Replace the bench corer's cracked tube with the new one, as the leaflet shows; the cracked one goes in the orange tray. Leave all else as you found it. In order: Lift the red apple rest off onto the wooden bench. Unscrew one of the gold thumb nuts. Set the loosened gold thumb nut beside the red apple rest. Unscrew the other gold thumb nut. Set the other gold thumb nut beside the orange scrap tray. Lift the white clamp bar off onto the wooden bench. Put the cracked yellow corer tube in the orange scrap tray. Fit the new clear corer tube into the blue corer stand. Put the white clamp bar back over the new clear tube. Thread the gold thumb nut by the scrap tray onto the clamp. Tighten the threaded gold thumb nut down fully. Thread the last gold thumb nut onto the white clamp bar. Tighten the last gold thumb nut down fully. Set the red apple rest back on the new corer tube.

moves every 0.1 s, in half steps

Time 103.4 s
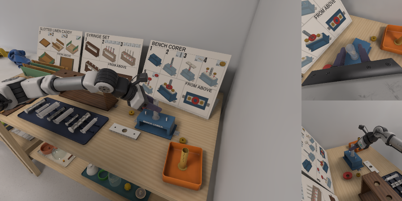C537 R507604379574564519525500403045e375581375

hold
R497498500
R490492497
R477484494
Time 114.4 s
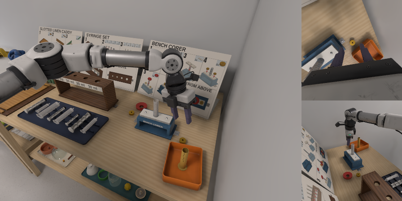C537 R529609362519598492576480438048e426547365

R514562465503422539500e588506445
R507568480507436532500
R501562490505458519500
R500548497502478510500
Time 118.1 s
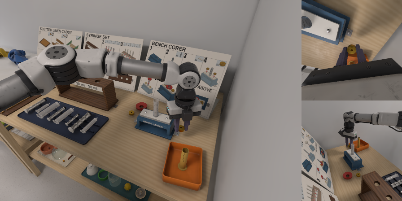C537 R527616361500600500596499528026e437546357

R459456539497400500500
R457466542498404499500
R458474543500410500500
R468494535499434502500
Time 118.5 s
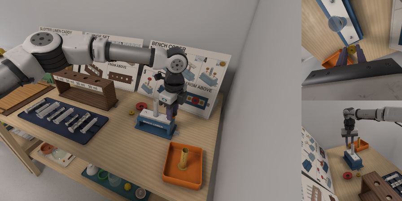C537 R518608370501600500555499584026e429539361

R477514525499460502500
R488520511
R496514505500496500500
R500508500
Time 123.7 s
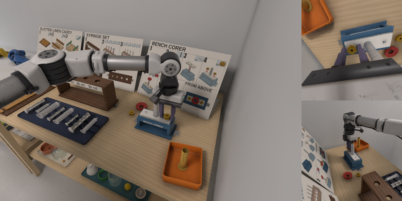C537 R515614374500600500408500538034e425553366

R500500500498386499500
R500500500500386500500
R500500500500388500500
R500500500498388499500
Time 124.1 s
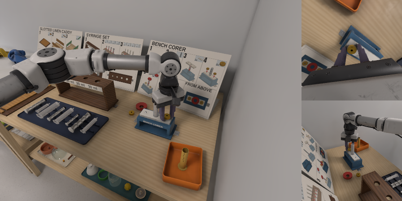C537 R515614374500600500415500448034e425551366

R500500500498388499500
R500500500498386499500
R500500500500386500500
R500500500500388500500
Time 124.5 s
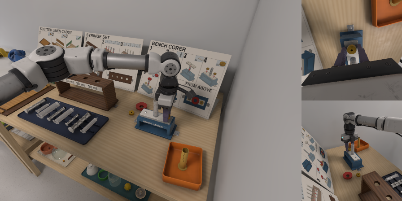C537 R515614374500600500482500402034e425550366

R500500500498388499500
R500500500498388499500
R500500500500388500500
R500500500500386500500
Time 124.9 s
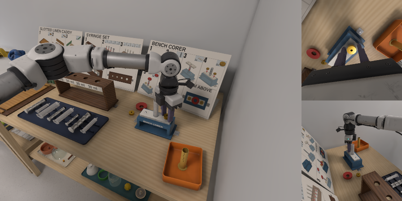C537 R515614374500600500552500414034e425548365

R500500500498386499500
R500500500498388499500
R500500500500388500500
R500500500500388500500
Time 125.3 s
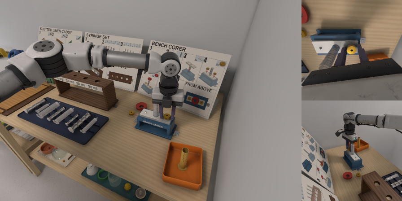C537 R515614374500600500600500492034e426546365

R500498500498388499500
R500500500498386499500
R500500500497386500500e504480493
R500500500499388502500
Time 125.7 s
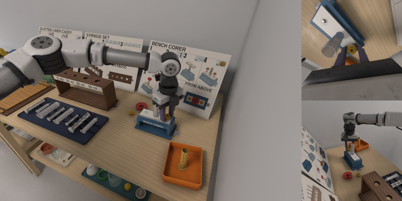C537 R515614374500600500580500561034e426543364

R500498500500396500487
R501500498500432500500
R499500502500470500500
hold
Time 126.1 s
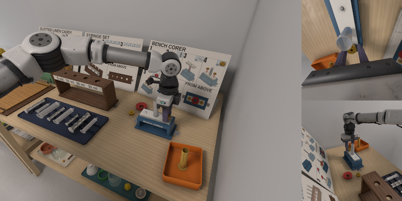C537 R515614374500600500538500592026e427540362

R500500500
hold
hold
R500500500500500500493
R500500500500500500504
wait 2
R500500500500546500500
R500500500500594500500
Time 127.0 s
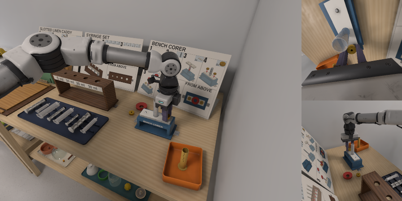C537 R515614374500600500558500581026e426541363

R500500500500612500500
R500500500500612500500
R500500500502612501500
R500500500502614501500
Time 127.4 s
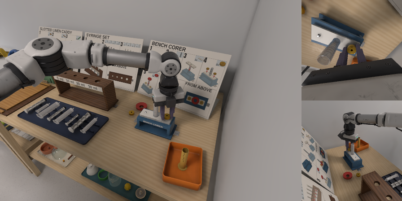C537 R515614374500600500598500522026e426544364

R500500500500614500500
R500500500500612500500
R500500500500612500500
R500500500500612500500
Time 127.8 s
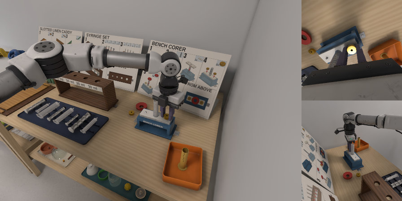C537 R515614374500600500581500442025e426546365

R500500500500614500500
R500500500500614500500
R500500500501612498500
R500500500501612498500
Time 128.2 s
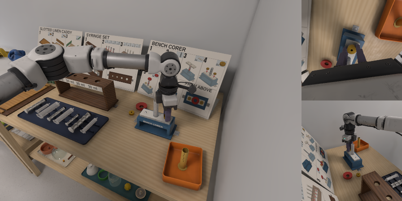C537 R515614374501600500501500400025e425549365

R500500500502614501500
R500500500502614501500
R500500500502612501500
R500500500500612500500
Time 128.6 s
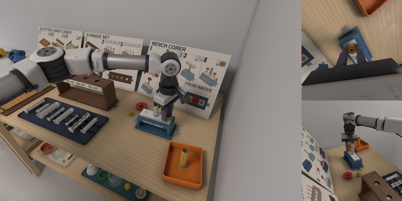C537 R515614374500600500427500432025e425551366

R500500500500614500500
R500500500500614500500
R500500500501612498500
R500500500501612498500
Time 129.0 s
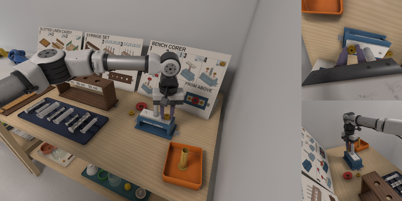C537 R515614374500600500400500509025e425552366

R500500500502612501500
R500500500502614501500
R500500500500614500500
R500500500500606500510
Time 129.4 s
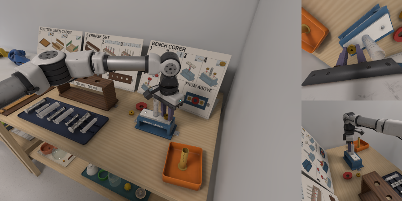C537 R515614374500600499440500580025e425554366

R500500500502568501509
R500500500500520500500
R500500500500460500500
R500500500500412500500
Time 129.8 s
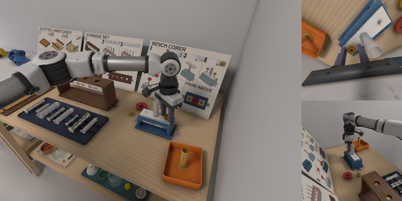C537 R515614374500600500439500579034e425554366

R501500498500392500500
R500500500500388500500
R500500500500388500500
R500500500500388500500
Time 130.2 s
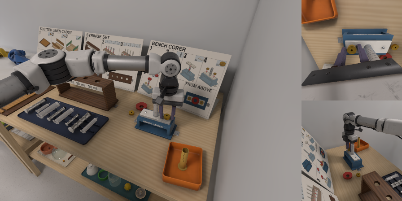C537 R515615374500600500400500508034e425553366

R500500500498386499500
R500500500498386499500
R500500500500388500500
R500500500500388500500
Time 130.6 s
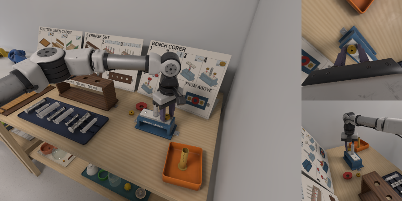C537 R515614374500600500427500432034e425551366

R500500500498386499500
R499500502498386499500
R500500500500388500500
R500500500500388500500
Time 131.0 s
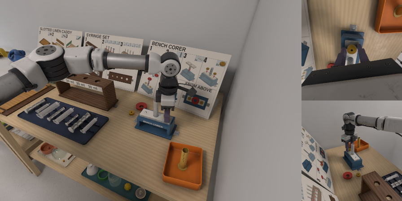C537 R515615374500600500502500400034e425550365

R500500500500388500500
R500500500498388499500
R500500500498388499500
R500500500500386500500
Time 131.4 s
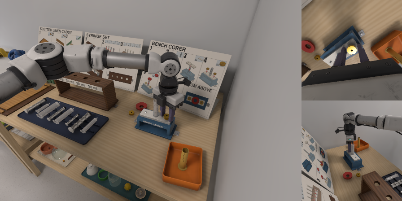C537 R515615374500600500568500427034e425548365

R500500500500386500500
R500500500500388500500
R500500500498388499500
R500498500498388499500
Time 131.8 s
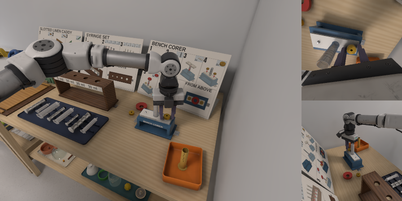C537 R515615374501600500599499512034e426545364

R500500500500386500500
R501500498499386502500
R500500500497388500500
R500498500498396499487
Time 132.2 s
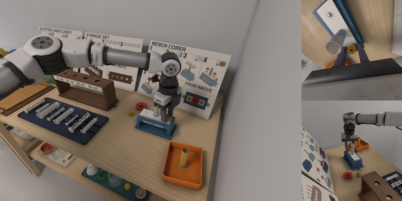C537 R515614374500600500558500582034e426543363

R500500500500432500500
R500500500500472500500
R500500500500492500500
hold
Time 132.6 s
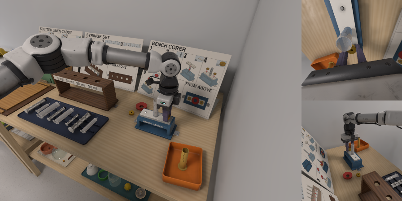C537 R515614374500600500538500592026e426541363

hold
hold
R500500500500500500493
R500500500500500500504
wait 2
R500500500500548500500
R500500500502594501500
R500500500502612501500
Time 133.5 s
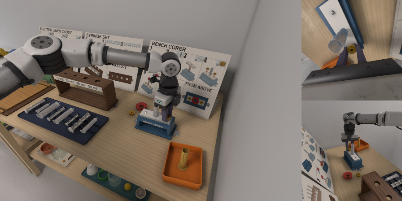C537 R515614374500600500567500574026e426543363

R500500500500612500500
R500500500500612500500
R500500500501612498500
R502500501501612498500
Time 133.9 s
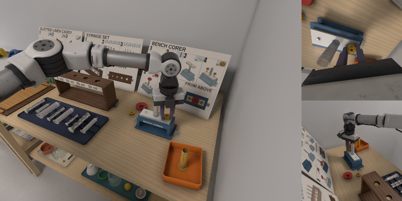C537 R515615374500600500600500501026e426545364

R502500501500614500500
R502500501500614500500
R502500501501612498500
R502500501501612498500
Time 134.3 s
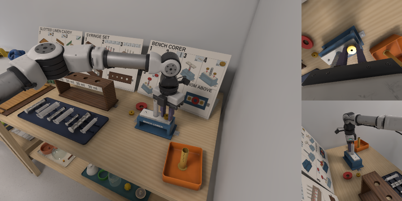C537 R515615374500600500568500426025e425548365

R500500500500614500500
R500500500500614500500
R500500500500612500500
R500500500503612500500
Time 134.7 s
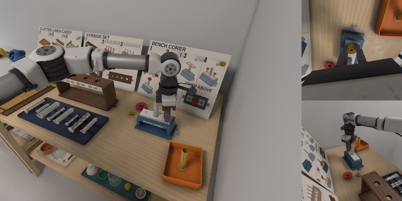C537 R515615374500600500491500400025e425550365

R500500500503612500500
R500500500502614501500
R500500500502614501500
R500500500500612500500
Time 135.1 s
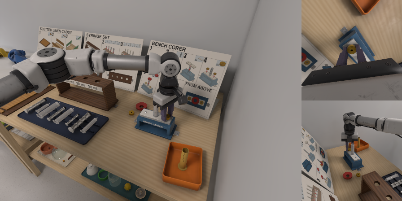C537 R515615374500600500420500440025e425552366

R500500500500612500500
R500500500500614500500
R500500500502614501500
R500500500502612501500
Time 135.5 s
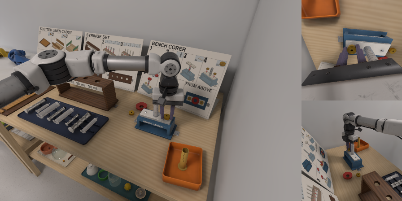C537 R515615374500600500402500520025e425553366

R500500500500612500500
R500500500500614500500
R500500500500606500510
R500500500501568498509
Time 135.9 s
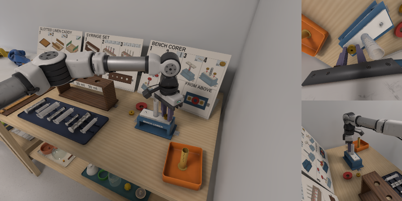C537 R515615374500600499447500585025e425554366

R500500500501520498500
R500500500500462500500
R500500500499414502500
R501500498500390500500
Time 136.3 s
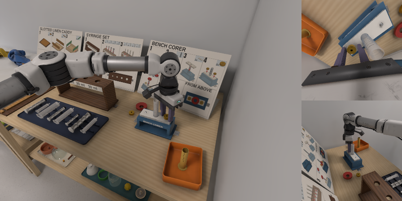C537 R515615374500600500431500573034e425554366

R500500500500386500500
R500500500498388499500
R500500500498388499500
R500500500500386500500
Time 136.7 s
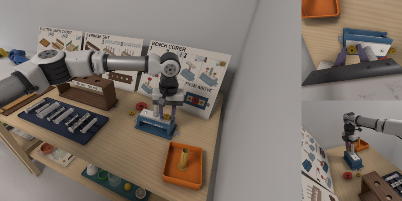C537 R515615374500600500400500498034e425553366

R500500500500386500500
R500500500498388499500
R500500500498388499500
R500500500498388499500
